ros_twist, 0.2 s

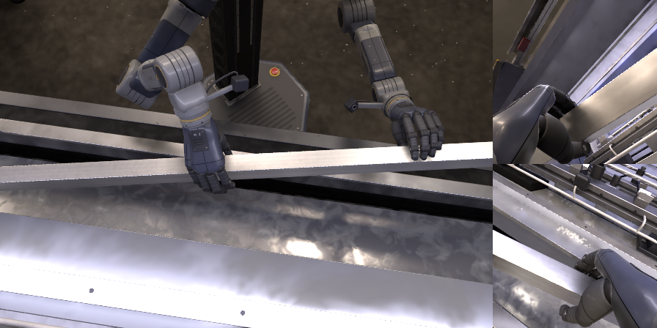R 455 -434 1134, 20 24 -95, 82 -57 3, 54, tips 15 12 124, 21 81 126, 4 81 126, -13 82 122, -27 84 109. L 668 -126 1166, 84 -54 -2, 1 6 -100, 44, tips 15 -11 124, 21 -70 126, 5 -70 125, -12 -70 122, -28 -69 109. Camera 722 -597 1988, -28 22 -94, 60 80 1

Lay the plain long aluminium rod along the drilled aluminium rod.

right_twist: {linear: {x: 0.125, y: 0.181, z: 0.012}, angular: {x: 0.12, y: -0.17, z: 0.00}}
right_gripper: {position: 0.054}
right_thumb: {thumb_x: 0.000, thumb_y: 0.000, thumb_z: 0.000}
right_index: {index_x: 0.000, index_y: 0.000, index_z: 0.000}
right_middle: {middle_x: 0.000, middle_y: 0.000, middle_z: 0.000}
right_ring: {ring_x: 0.000, ring_y: 0.000, ring_z: 0.000}
right_little: {little_x: 0.000, little_y: 0.000, little_z: 0.000}
left_twist: {linear: {x: 0.000, y: 0.000, z: 0.000}, angular: {x: 0.00, y: 0.00, z: 0.00}}
left_gripper: {position: 0.029}
left_thumb: {thumb_x: 0.000, thumb_y: 0.000, thumb_z: 0.000}
left_index: {index_x: 0.000, index_y: 0.000, index_z: 0.000}
left_middle: {middle_x: 0.000, middle_y: 0.000, middle_z: 0.000}
left_ring: {ring_x: 0.000, ring_y: 0.000, ring_z: 0.000}
left_little: {little_x: 0.000, little_y: 0.000, little_z: 0.000}
